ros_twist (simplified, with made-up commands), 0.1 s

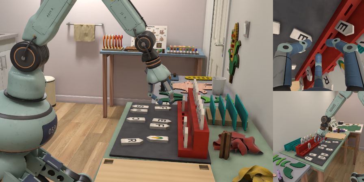R 504 55 835, 37 9 -93, 93 1 37, 39, tips 0 -27 146, 24 14 147, -24 14 147. Base. Camera 527 -1133 1204, -12 95 -27, 99 13 2

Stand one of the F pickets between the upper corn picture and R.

twist: {linear: {x: -0.026, y: -0.097, z: -0.003}, angular: {x: -0.14, y: 1.20, z: 0.13}}
gripper: {position: 0.039}
thumb: {thumb_x: 0.000, thumb_y: 0.000, thumb_z: 0.000}
index: {index_x: 0.000, index_y: 0.000, index_z: 0.000}
middle: {middle_x: 0.000, middle_y: 0.000, middle_z: 0.000}
cmd_vel: {linear: {x: 0.000, y: 0.000}, angular: {z: 0.00}}
